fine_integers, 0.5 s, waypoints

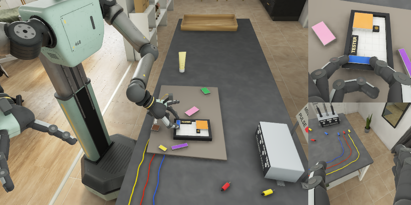R 475 -536 1265, 81 -20 -56, -15 -98 13, 126, tips 0 -75 145, 23 74 147, 0 74 147, -23 74 147. L 605 -58 978, 64 28 -71, 39 -92 -2, 38, tips 0 28 145, 23 -104 128, 0 -28 147, -23 22 98. Base. Camera 839 -632 1634, -39 65 -66, 89 46 -7
47491,-53632,126498,26195,-1056,13683,12610,0,-7533,14508,2303,7367,14673,0,7367,14673,-2303,7366,14673,60513,-5838,97840,-27097,-5358,-11102,3814,0,2809,14508,2303,-10366,12798,0,-2775,14652,-2303,2163,9759,0,0,0

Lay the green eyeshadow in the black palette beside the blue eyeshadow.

47511,-53612,126508,26178,-1045,13685,12610,0,-7528,14510,2303,7361,14675,0,7361,14675,-2303,7361,14675,62469,12557,99002,-24848,-8398,-11334,3798,0,2830,14499,2303,-10389,12777,0,-2791,14645,-2303,2158,9773,3,-12,-2
